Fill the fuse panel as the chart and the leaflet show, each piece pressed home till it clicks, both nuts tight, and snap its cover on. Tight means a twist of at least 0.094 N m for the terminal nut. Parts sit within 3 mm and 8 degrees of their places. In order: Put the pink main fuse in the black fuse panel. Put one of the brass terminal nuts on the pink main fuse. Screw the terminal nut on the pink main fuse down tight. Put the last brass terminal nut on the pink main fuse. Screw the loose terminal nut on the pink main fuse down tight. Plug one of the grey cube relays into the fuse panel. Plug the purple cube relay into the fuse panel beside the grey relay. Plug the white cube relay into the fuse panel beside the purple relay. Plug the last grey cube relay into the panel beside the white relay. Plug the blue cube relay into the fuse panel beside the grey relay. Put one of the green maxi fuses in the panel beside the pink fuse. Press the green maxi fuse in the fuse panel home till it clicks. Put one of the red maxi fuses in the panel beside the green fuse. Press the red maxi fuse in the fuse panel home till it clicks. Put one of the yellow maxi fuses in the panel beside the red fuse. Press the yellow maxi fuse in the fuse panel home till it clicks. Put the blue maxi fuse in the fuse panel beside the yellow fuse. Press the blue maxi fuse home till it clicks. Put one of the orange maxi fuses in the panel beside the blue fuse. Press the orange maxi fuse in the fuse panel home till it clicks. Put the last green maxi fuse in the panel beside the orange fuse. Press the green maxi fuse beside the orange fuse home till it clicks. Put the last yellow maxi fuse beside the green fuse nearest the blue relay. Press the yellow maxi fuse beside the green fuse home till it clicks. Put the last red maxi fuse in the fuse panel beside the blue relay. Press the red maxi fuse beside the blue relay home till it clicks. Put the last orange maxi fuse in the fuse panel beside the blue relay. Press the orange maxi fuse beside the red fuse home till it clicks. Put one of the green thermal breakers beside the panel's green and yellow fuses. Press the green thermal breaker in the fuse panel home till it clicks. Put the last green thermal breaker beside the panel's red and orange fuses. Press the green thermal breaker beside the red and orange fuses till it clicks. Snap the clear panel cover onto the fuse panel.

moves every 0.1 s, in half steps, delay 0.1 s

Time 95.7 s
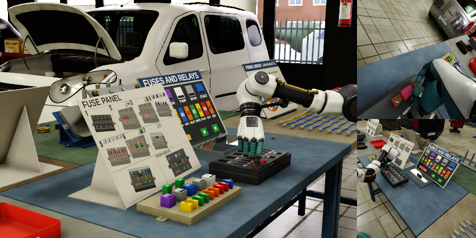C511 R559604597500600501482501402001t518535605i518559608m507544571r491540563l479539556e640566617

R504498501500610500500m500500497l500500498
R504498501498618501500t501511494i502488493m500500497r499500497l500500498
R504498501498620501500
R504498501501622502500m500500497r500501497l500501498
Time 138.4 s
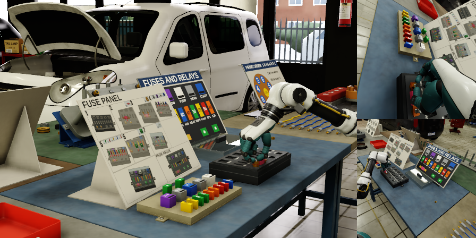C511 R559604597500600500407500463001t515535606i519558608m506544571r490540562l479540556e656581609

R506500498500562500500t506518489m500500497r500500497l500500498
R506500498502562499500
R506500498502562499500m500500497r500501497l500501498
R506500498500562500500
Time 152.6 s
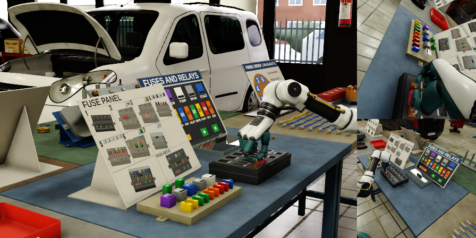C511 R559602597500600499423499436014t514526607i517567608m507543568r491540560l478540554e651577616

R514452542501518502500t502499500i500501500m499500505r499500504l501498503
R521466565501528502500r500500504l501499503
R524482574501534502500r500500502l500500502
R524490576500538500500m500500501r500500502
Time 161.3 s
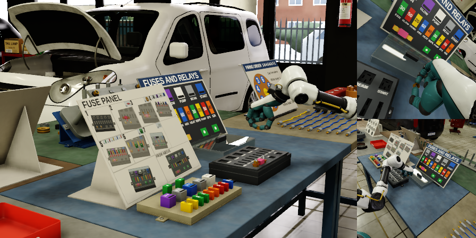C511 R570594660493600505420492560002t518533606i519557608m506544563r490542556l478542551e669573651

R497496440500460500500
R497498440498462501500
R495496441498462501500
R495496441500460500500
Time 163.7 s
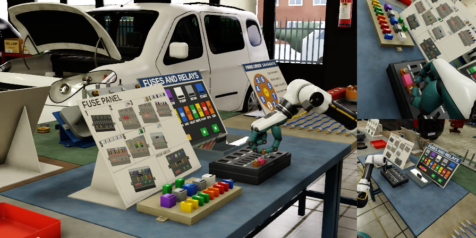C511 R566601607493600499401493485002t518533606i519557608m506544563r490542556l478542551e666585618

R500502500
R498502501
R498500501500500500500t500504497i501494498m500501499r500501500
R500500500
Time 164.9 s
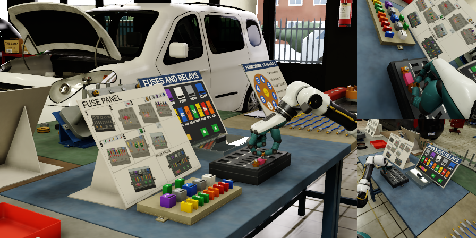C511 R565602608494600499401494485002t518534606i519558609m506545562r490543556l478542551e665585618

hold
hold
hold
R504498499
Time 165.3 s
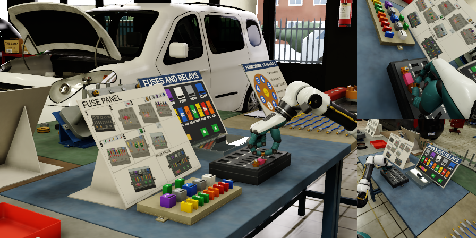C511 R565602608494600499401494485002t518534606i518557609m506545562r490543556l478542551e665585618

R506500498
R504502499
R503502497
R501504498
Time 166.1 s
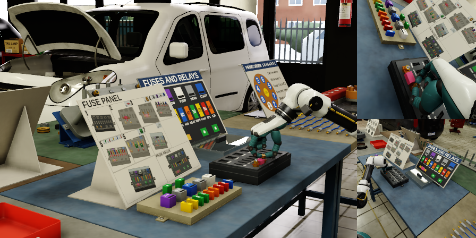C511 R565604608493600499401493485003t518534606i518557609m506545562r490543556l478542551e666585618

R502496499
hold
hold
hold
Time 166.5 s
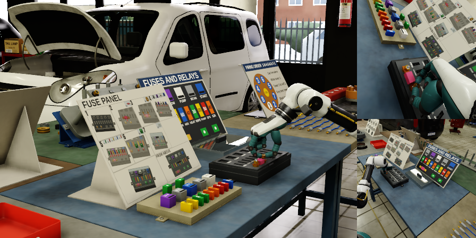C511 R565604608494600499401494485003t518533607i518557609m506545562r490543556l478542551e666585618

hold
hold
R504498499500540500500t500507496i502491494
R504498499500582500500t500509495i502489493
R505498496500606500500
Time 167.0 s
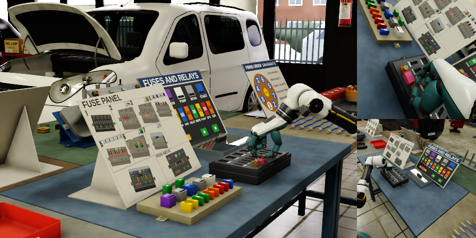C511 R566604608494600500400494502003t518533607i518557609m506545562r490543556l478542551e666586615

R503496497502616499500
R504498499502620499500
R504496499502624499500
R504494499502600499500
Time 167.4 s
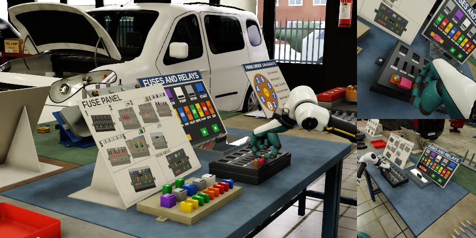C511 R566604608496600504441495580002t517534606i518557609m506545562r490543556l478542551e659581592

R504494499502554499500
hold
R504494499500502500500
hold
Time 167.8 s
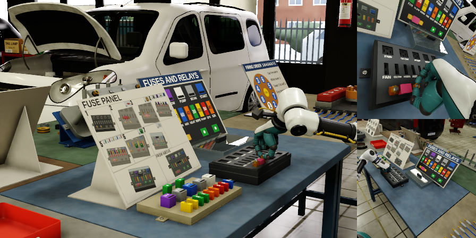C511 R566604608498600506461494592002t516534606i518557609m506545562r490543556l478542551e655578589

hold
R503494497509496504500t501506497i502491495
R505492494517486508500t501502499i501497498
R505490496513450509500t500499500i500501500
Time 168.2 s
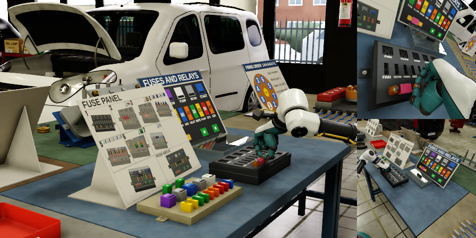C511 R566604608496599511458488590002t517534607i519557609m506545562r490543556l478542551e657579588

R504490499504410505500t499496501i499503500
R504490501501390502500t499495500i499503499
R502492501501388502500t500497500
R500496500501394502500t500501499
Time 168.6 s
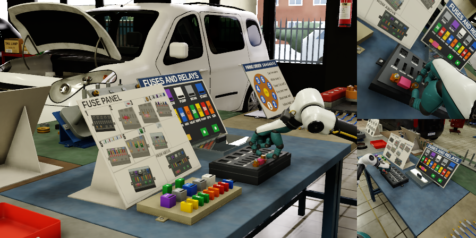C511 R566603608487599507411486544009t516529607i518561609m506545562r490543556l478542551e669587599

R498496499499402502500t501502500i500503500m500499504r500498502l500499501
R499496498498404501500i500502500m500499506r500498506l501498505
R501496498498406501500i500501499m500500506r500500505l500499504
R501496498498406501500m500500506r500500503l500499503
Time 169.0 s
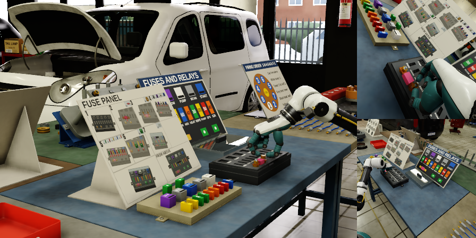C511 R566603608486599498403486479008t517531607i518563608m506544568r490541561l478540555e670586621

R501494498498406501500m500499505r500500502l500500502
R499494498498404501500m500500502r500500502
R499494498498402501500i500499500m500500502r500500502l501500502
R499494496498402501500m500500502r500500502
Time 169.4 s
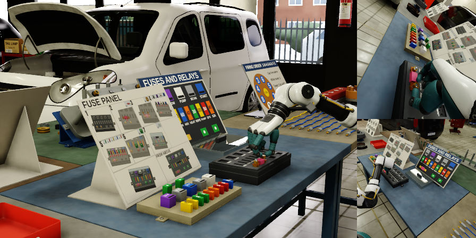C511 R566603608491599490437486424007t517531607i518563608m506544572r490541563l478540557e661576637

R501494496498400499500r500500502l500500502
R501496496498410499500r500500502l500500502
R501496496498424501500
R503498497498436501500r500499501
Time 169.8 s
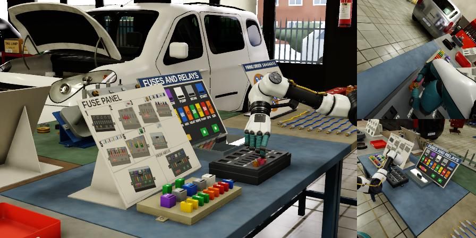C511 R565604607499599486493486401007t517531607i518563608m506544574r490541565l478539559e643565631

R503500497500440500500
R503498497500458500500
hold
R504496499500496500500
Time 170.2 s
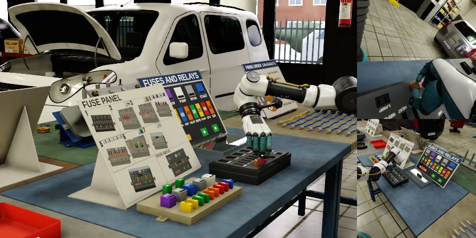C511 R565604607503599485522485404007t517531607i518563608m506544574r490540566l478539559e633555623

R506496500
hold
hold
R501496498502502499500t501505500i501495500
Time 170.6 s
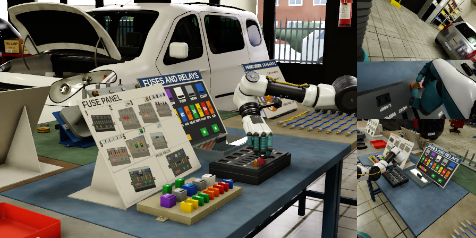C511 R566604607503599485522485404007t517531607i518563608m506544574r490540566l478539559e633555623

R501494498502504499500
Rt500504500i500495500
R504496499500508500500t500500498i500498498
R504498501500530500500t501505496i501494496m500500498r500500498l501500498
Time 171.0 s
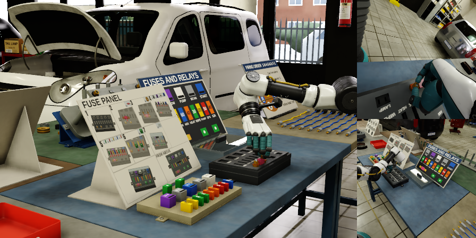C511 R566604607503599486519485403003t517534607i518559609m506544574r490540566l478539559e634556624

R502498501500552500500t501510493i502490493m500500497r500500497
R504496501500564500500t501511494i502489494m500500497r500500497l501500497
R504496501500572500500t501512495i502488494m500500497r500500497
R504496501501588502500m500500497r500500497l500500498
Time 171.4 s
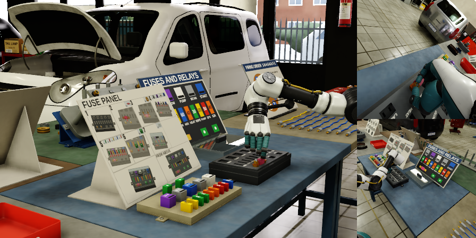C511 R565604607498599486478486403002t518534606i518559608m506544570r490540562l479540556e647568633

R506496500501598502500t501511494m500500497r500500497l500500498
R506496498499600502500m500500497r500500497l500500498
R506496498498598501500
R505496496500596500500i503487492m500500497r500501497l500501498
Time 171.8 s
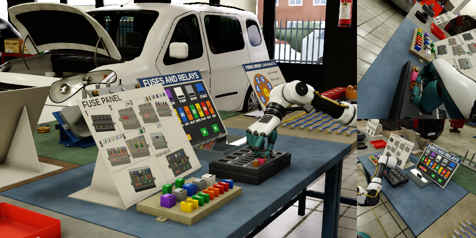C511 R565604608489599491422486439001t518535606i518559608m506544567r490540559l479540554e665580635

R505496496501594502500
R505496496501594502500
R505498496502592501500m500501498r500501499l500501498
R503498497502592499500
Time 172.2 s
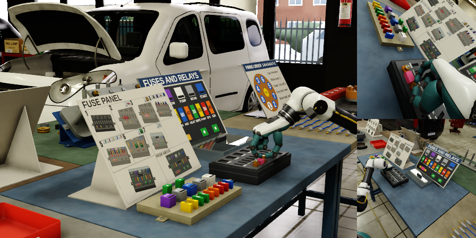C511 R566604608485599499401485499001t518535606i522558608m506544564r490541557l478541552e671588615

R503498497502596499500
R503498497502606499500r499501499
R503498495502614499500
R503498495502616499500
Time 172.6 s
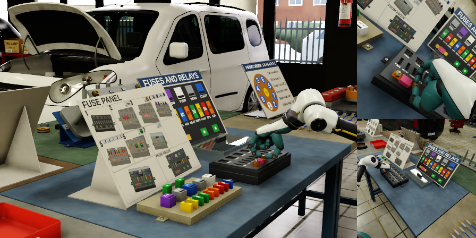C511 R566604608489599509425486565002t518535606i522558608m506545563r490542556l478541551e666585594

R503496495504600499500
R501496498504560499500
R501496498502522499500
hold
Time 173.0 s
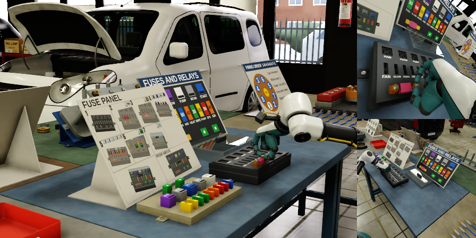C511 R567604608494599514462485591002t517534606i522558608m506545563r490542556l478541551e657579588

hold
R502496499502500499500t503511495r500501500
Rt503510496i499489493
R502494499500498500500t501504498i499495497
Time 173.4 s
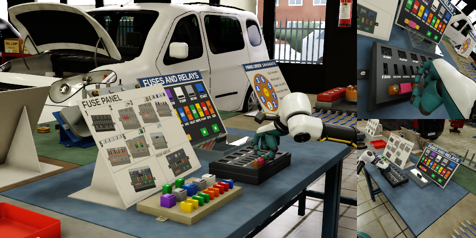C511 R567604608495599514462485591002t517534606i522558608m506545563r490543556l478542551e656578587

R502494499500492500500t500499500i500501500r500499500
R502492499500458500500t499497500i500503500
R502490499500416500500t500497501i501504500
R502490501500392500500t500498500
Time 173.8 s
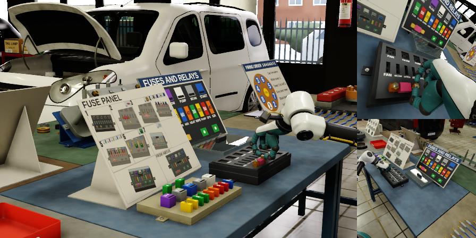C511 R566604608492599511437486576006t517532606i522560608m506545563r490542556l478541551e663583591

R502492501501390502500i498502500m500499504r500500503l500499503
R500496500501394502500i497501500m500498507r500499503
R499496498499400502500m500498507r500499507l501498506
R499496498498406501500i497500500m500500506r500499505l501499504
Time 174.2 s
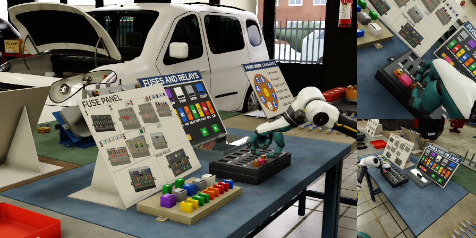C511 R566603608485599503402485514006t517531606i520562608m506543569r490541560l478540554e670588609

R501496498498408501500m500501504r500500503l500500502
R501496498499406498500m500501503r500500502l500500502
R501496498498406499500r500500502
R500496500498406499500r500500502l501499502
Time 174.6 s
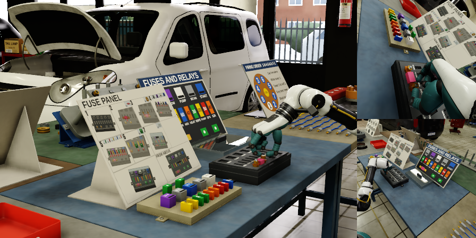C511 R566603607487599494414486451007t517531606i518562608m506543574r490540564l478539558e667582630

R500496500498406499500r500500502
R499494498498402499500l500500501
R499494498498400499500
R499496498498408499500
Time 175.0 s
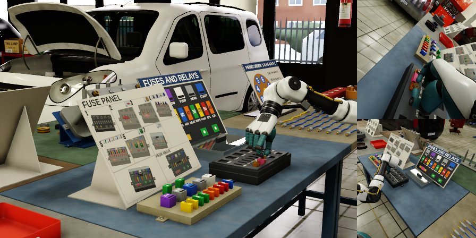C511 R566603607493599488455486412007t517531606i518562608m506544574r490540566l479539559e657574637

R501498496498422499500
R503500495498434501500
R503500497500438500500
R504498499500454500500
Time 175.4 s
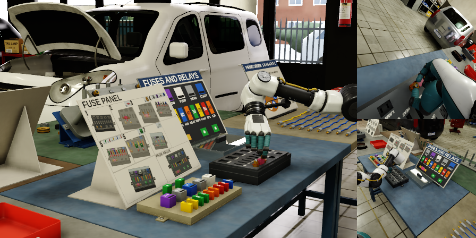C511 R565604607502599485512485402007t517531606i518562608m506544574r490540566l478539560e636559626

R503496497500476500500
R504498499502494499500
hold
hold
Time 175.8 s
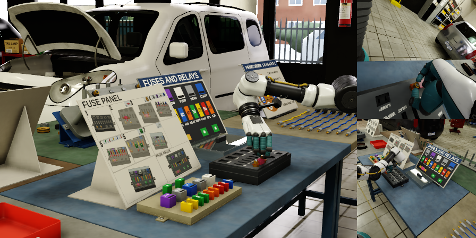C511 R566604607504599486522485404007t517531606i518562608m506544574r490540566l478539560e633555623

hold
hold
R504496499
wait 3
R504496499500502500500t500505500i500495500
hold
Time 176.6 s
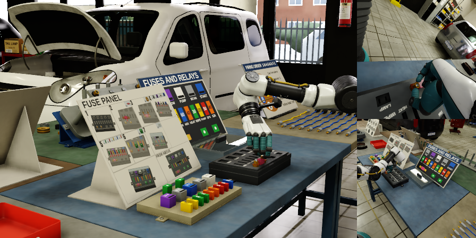C511 R566604607504599486522485403007t517531606i518562608m506544574r490540566l478539560e633555623

R504496499500504500500i500495500
R504496499500508500500t501500499i501497498
R502498501500530500500t501505497i501493496m500500498r500500497l501500498
R502498501501552502500t501510494i502489493m500500497
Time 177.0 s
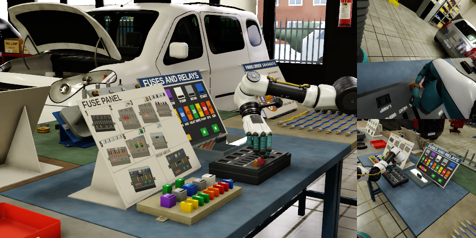C511 R566604607503599486517485403003t517533606i518559608m506544574r490540566l478539559e636559626

R505496503501566502500t501511494m500500497r500500497l501501497
R505496503500576500500i502489493m500500497r500500497
R504498501500590500500m500500497r500500497l501500498
R504498501500600500500m500500497r500500497l500500498
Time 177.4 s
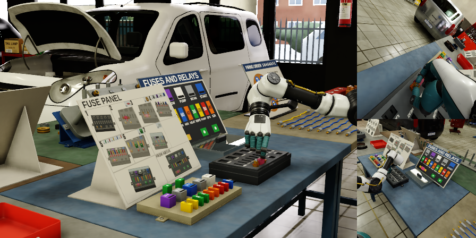C511 R565604607496599487469486406002t517534606i518559608m507544570r490540562l479540556e653572636

R506498500499600502500m500500497r500500497l500500498
R506496500499598502500
R504496499501596502500m500500497r500501497l500501498
R504496499500592500500
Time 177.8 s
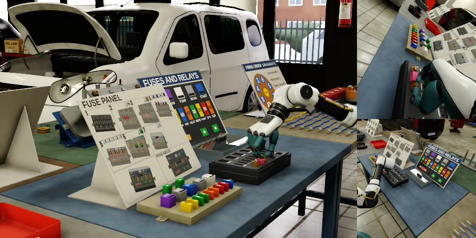C511 R566604608488599492416486447002t517535606i518560608m507544566r490540559l479540554e668583631

R504496499501594502500
R504496499501594502500m500501498r500501499l500501498
R504496499502592499500
R504496499502596499500
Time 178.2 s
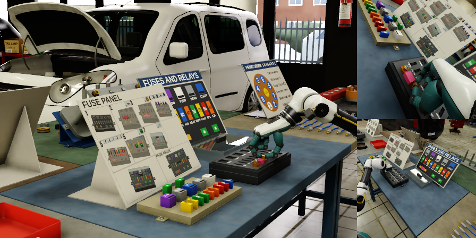C511 R566604608485599501401485508002t518534606i518560608m507544563r490542557l478541551e671588609

R504496499502606499500r499501499
R504498499502614499500
R503498497502618499500
R503496497502596501500
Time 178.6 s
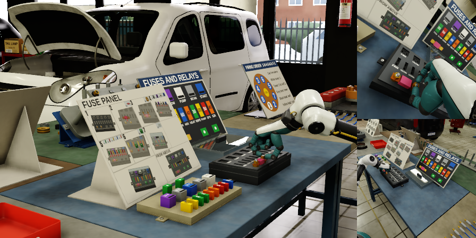C511 R566604608491599510434486574003t518534606i518559607m507545563r490543556l478542551e662582590

R504496499502554501500
hold
Rt501509495i502490495
Rt501511495i502489495
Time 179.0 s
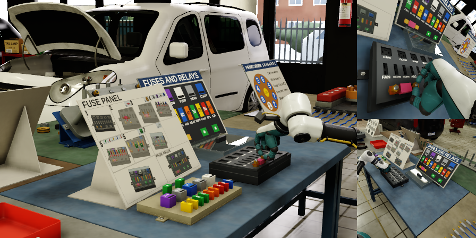C511 R567604608494599514462485591003t517534606i518559607m507545563r490543556l478542551e657579587

Rt501509496i502491496
R502496499500498500500t500504498i500497498
R502494499500490500500t500499500i500501500
R502492499500452500500t500497501i500503500
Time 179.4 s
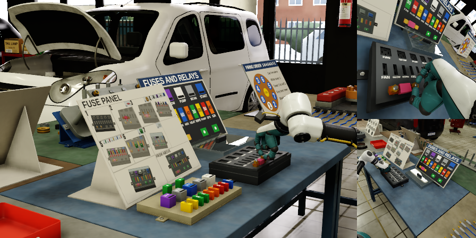C511 R567604608494599514462485591003t518533606i518559607m507545563r490543556l478542551e657579588

R502490499498412499500t500498500i500503500
R502492501500390500500
R501492502501388502500m500499505r500498503l500499501
R500494500501392502500i499501501m500499506r500498506l501498505
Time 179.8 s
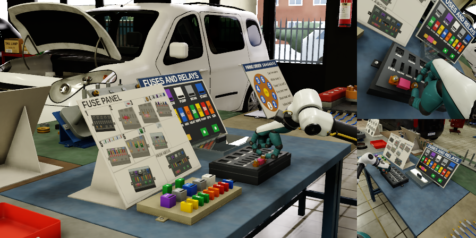C511 R566603608489599509417486554007t518531606i518561607m507545563r490542556l478542551e669587599

R499494498499402502500m500500506r500498506l500499504
R499496498498406501500m500500506r500500503l501499506
R499496498498406501500m500500505r500500502
R499494498498406501500m500500502r500500502l501499504
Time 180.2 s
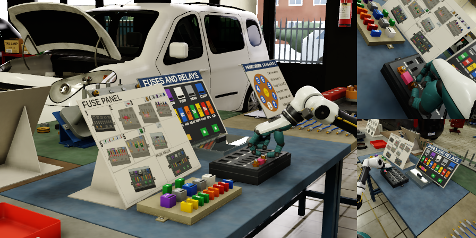C511 R566603608486599500402486489007t518531606i518562608m507544571r490540562l479539557e670586621

R501494498498406501500m500500502r500500502l500500502
R501494496498404501500r500500502
R499494496498404499500r500500502
R499494496498402499500
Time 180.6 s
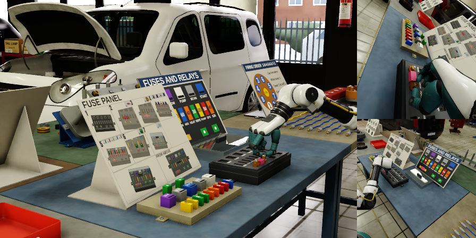C511 R566603608490599491429486431007t518531606i518562608m507543574r490540565l478539560e661577637

R499492498498400499500
R499494498496408501500
R501496496496422501500
R503500495498434501500
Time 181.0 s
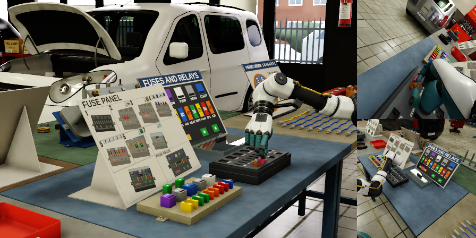C511 R565603608498599486486486402007t518531606i518562608m507543574r490540566l478539560e644565631

R503500495500440500500
R503498497502456499500
R503496497502478499500
hold
